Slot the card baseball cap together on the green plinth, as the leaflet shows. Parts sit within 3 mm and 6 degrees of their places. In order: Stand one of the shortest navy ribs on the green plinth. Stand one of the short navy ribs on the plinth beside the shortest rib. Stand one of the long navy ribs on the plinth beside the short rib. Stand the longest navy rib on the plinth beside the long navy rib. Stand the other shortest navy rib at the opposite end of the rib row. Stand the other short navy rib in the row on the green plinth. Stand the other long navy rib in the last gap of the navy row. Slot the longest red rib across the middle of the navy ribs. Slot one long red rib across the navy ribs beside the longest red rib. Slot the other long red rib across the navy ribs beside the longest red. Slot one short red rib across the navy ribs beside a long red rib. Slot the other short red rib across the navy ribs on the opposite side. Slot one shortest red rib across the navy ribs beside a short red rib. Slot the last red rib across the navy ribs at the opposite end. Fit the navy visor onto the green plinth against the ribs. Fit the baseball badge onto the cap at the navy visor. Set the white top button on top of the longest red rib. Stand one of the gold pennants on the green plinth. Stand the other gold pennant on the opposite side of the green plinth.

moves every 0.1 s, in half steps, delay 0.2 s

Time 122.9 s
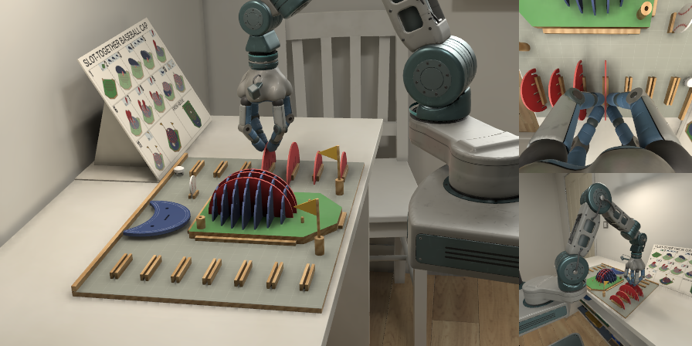C522 R495646666500600500445500584010t500486657i515500657m500514657r485500657e550542640

Rt500499500i499500500m500499500r501500500
Rt500502498i495500497m500495497r505500497
Rt500505496i491500494m500491494r509500494
R500500500t500508496i489500493m500489493r512500493
R500494500t500506497r510500494
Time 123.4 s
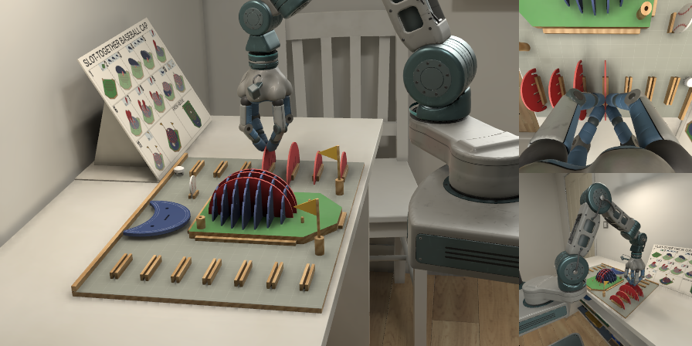C522 R495646666500600500445500584007t500487656i513500657m500513657r487500657e550542640

R500488500i491500495m500490495r510500495
R500484500
R500480500
R500474496500492500500
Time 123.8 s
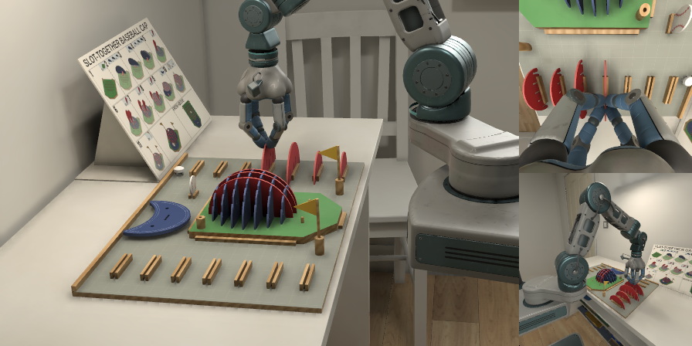C522 R495644666500600500445500584006t500487656i512500656m500512656r487500656e551542639

R499470492500480500500
R496468480500472500500
R495466468500466500500
R492464454500462500500
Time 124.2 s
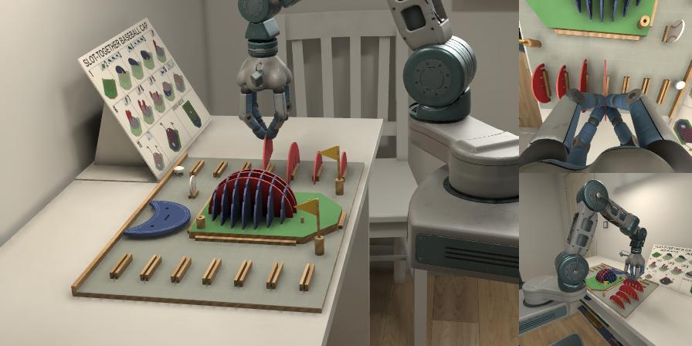C522 R495637664500600500435500576006t500487656i512500656m500512656r487500656e554540637

R491464445500462500500
R491468439500464500500
R490472435500464500500
R490476433500464498500
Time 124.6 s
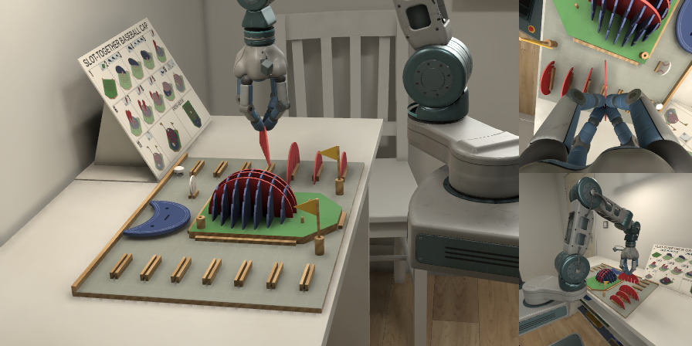C522 R493630652499600500417499555006t500487656i512500656m500512656r487500656e557538632

R488478433500464498500
R488478431500462500500
R490480431498462500500
R490480431498464500500
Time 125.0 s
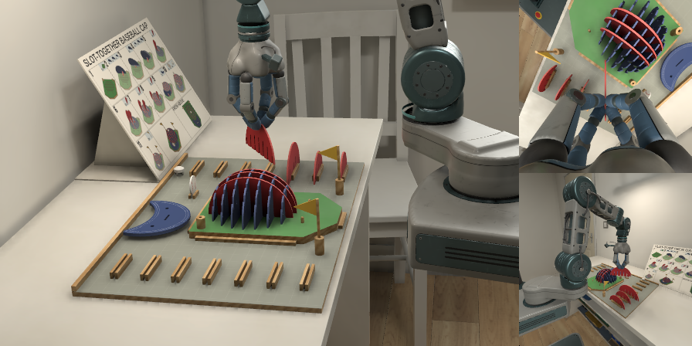C522 R491625638500600501405499530006t500487656i512500656m500512656r487500656e559537627

R488482431500464500500
R488484429500462500500
R488486431500462498500
R488490433500464498500
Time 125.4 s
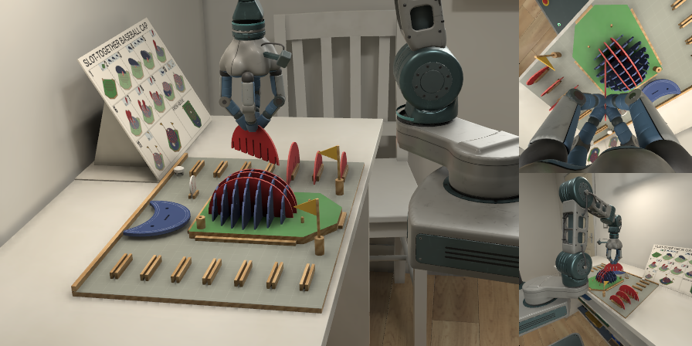C522 R489621622499600500400499503006t500487656i512500656m500512656r487500656e559537624

R490492435500464500500
R491496441498464500500
R492500449498464500500
R492508456500464500500
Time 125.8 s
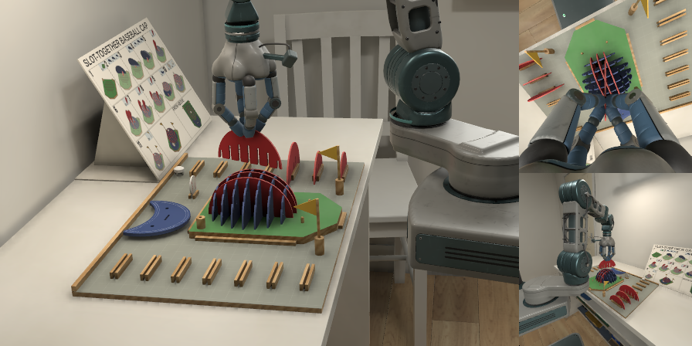C522 R487619608500600500403500475006t500487656i512500656m500512656r487500656e556537620

R495514464500464500500
R498518476498468500500
R499518486498476500500
R499516494500486500500
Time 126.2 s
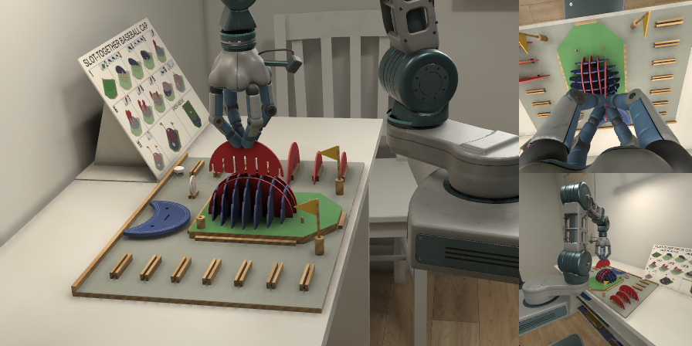C522 R485622600500600500413500451006t500487656i512500656m500512656r487500656e553537618

R500512498
hold
hold
hold
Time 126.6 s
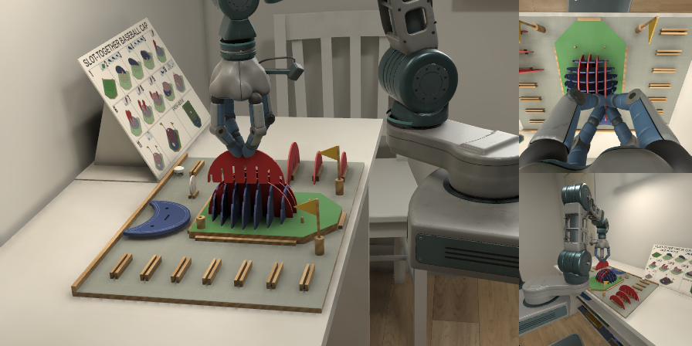C522 R485624600500600500416500445006t500487656i512500656m500512656r487500656e552537617

hold
hold
R500500500i492499496r510499495
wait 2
R500504500
R500508500500502502500
R500514500
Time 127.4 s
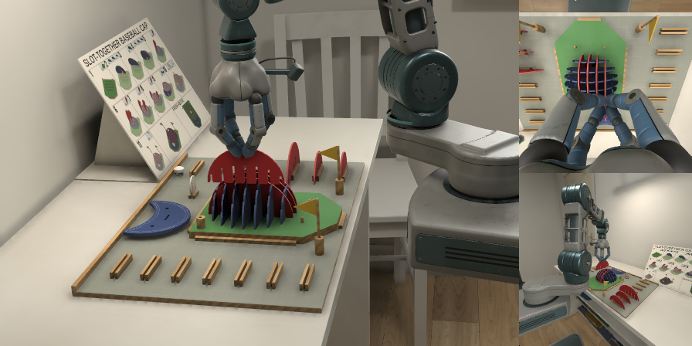C522 R485625600500600500416500446006t500487656i512500656m500512656r488500656e552537617

R502518500
R500522500
R500522500e490506505
R500522500i491499496r510499495
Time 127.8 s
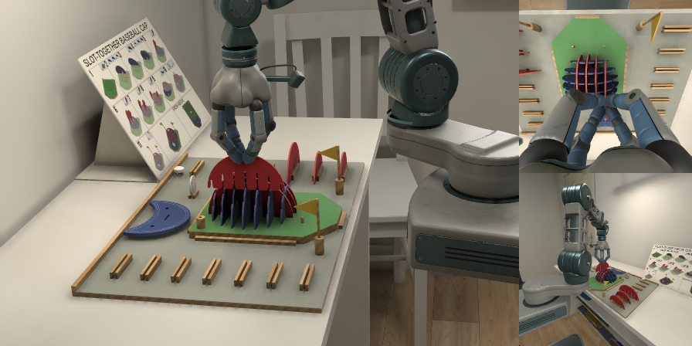C522 R485629600499600500416499446006t500487656i512500656m500512656r488500656e551537617

R502522502
R500522498i491499496r510499495
R500522500i491499496r510499495
R500520500i491499496r510499495
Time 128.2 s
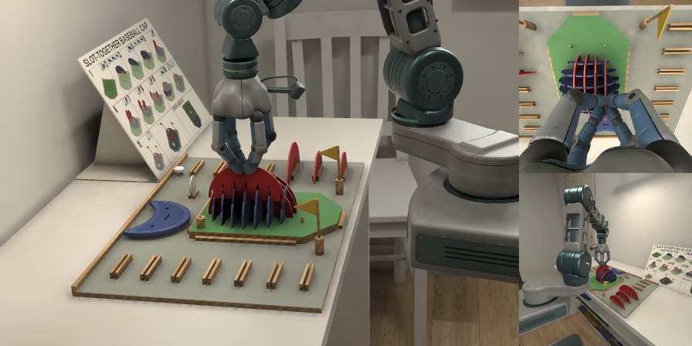C522 R485633600499600500416499446006t500487656i512500656m500512656r488500656e549538618

R500518500i491499495r510499494
R500512500i491499495r510499494
Ri491499495r510499494
Ri491499495r510499495
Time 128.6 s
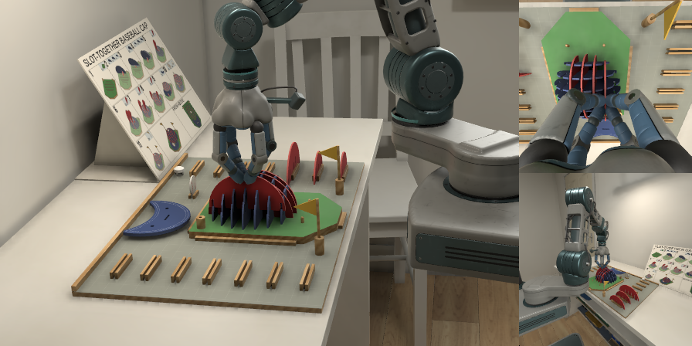C522 R485637600499600500416499446006t500487656i512500656m500512656r488500656e547539617

Ri491499495r510499495
Rt500504499i494499497m500492496r508499497
Rt500501500i498500499m500497499r503500499
Rt500499500i501500500m500501500r499500500
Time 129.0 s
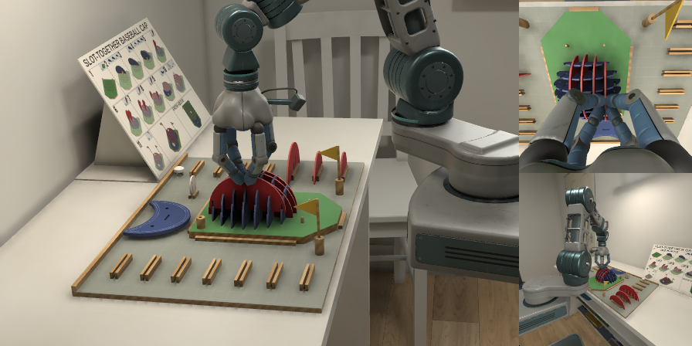C522 R485637600499600500416499446006t500487656i512500656m500512656r487500656e548539617

Rt500497500i503500500m500503500r497500500
Rt500498499r498500499
hold
hold
hold
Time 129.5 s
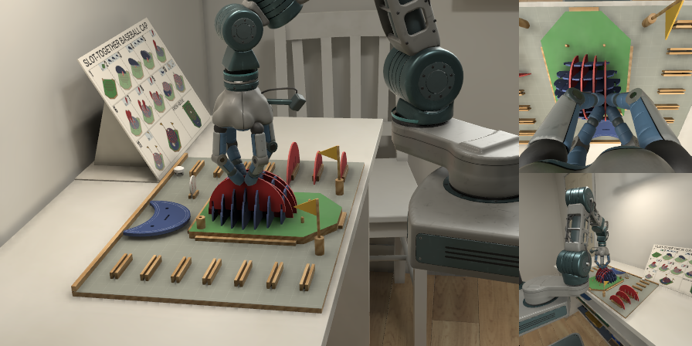C522 R485637600499600500416499446011t500485656i515500657m500515657r485500656e548539617

Ri501500500m500501500r499500500
Rt500498501i502500500m500502500r498500501
Rr498500501
Rt500498501m500502500r498500501
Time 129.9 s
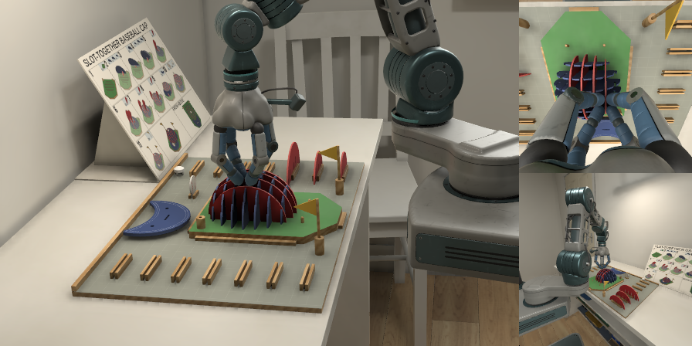C522 R485637600499600500416499446014t500484656i517500657m500517657r484500656e548539617

Ri501500501
Rt500499501i501500501m500501501
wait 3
R500496502500508500500
R502490504500520500500
R505486514500530500500
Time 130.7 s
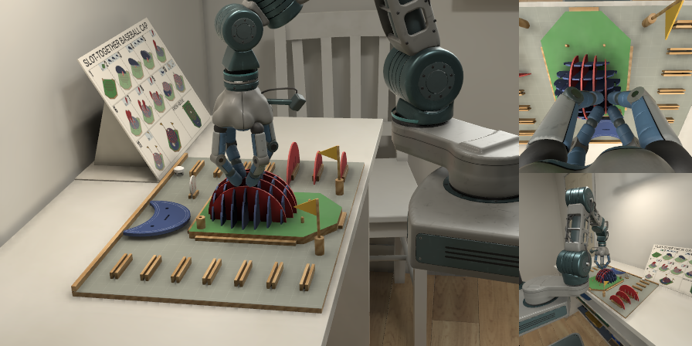C522 R485637600499600500414499448018t500482658i518500658m500518658r482500657e548539617

R508484523500534500500
R513486535500536500500
R518488547500536500500
R521492556500538500500
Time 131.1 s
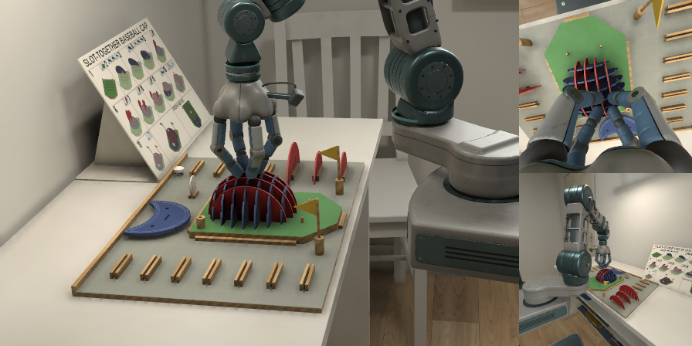C522 R487634604499600500404499470018t500482658i518500658m500518658r482500657e551538619

R521494562500538498500
R524498566500536498500
R524500568500536500500
R526500570500536500500
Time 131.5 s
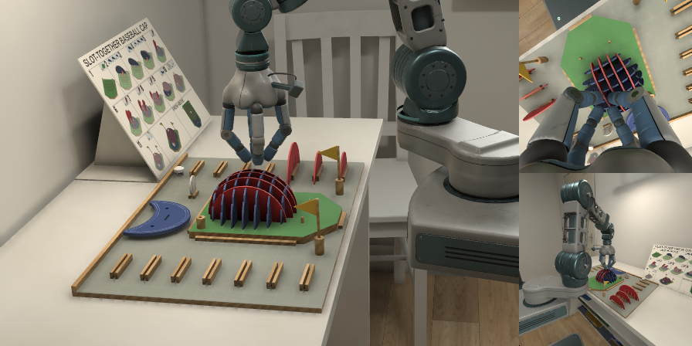C522 R492633618500600500400500498018t500482658i518500658m500518658r482500657e557537624

R526502570502536500500
R524502568502536500500
R524504568500538500500
R526504568500538500500
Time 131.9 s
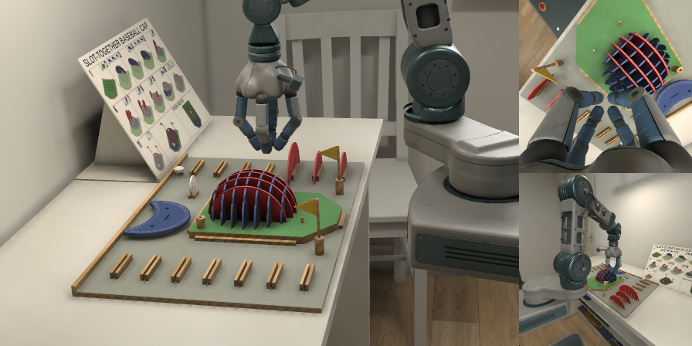C522 R497633633500600501403499525018t500482658i518500658m500518658r482500657e562537627

R526506568500536500500
R524508566500536500500
R521510564500536500500
R521510558500536500500
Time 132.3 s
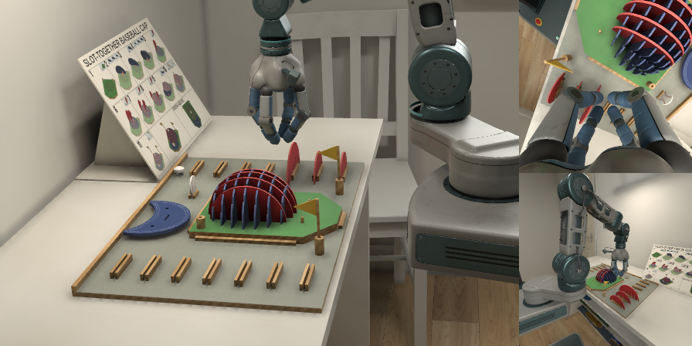C522 R502634647500600500414500551018t500482658i518500658m500518658r482500657e565537631

R520510552500536500500
R516514545502538500500
R513516535502536500500e497506516
R508518523500530500500
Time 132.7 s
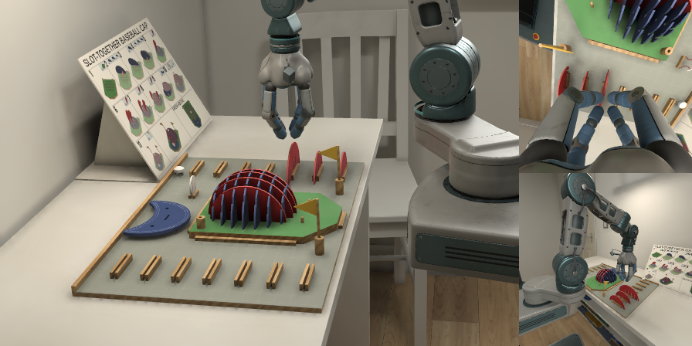C522 R506637659500600500432500573018t500482658i518500658m500518658r482500657e565537634

R507518517500524500500
R501516508500514500500
R500512502
hold
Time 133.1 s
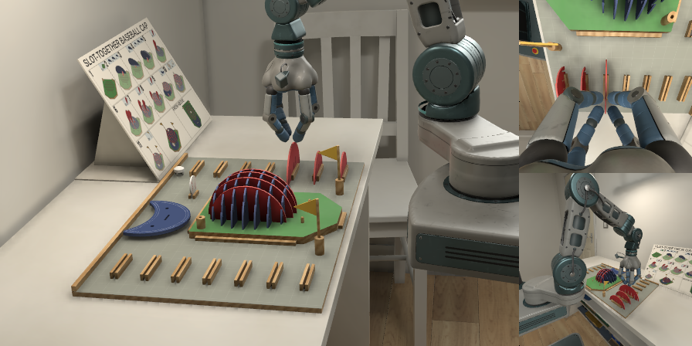C522 R507641663500600500446500584018t500482658i518500658m500518658r482500657e563538637

hold
hold
R500508500
R500516500
R500520500
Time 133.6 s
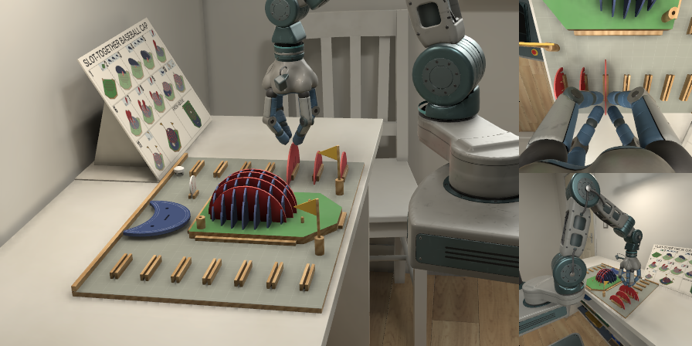C522 R508642663500600500446500584018t500482658i518500658m500518658r482500657e563539637

R500518500
R500512500
hold
hold
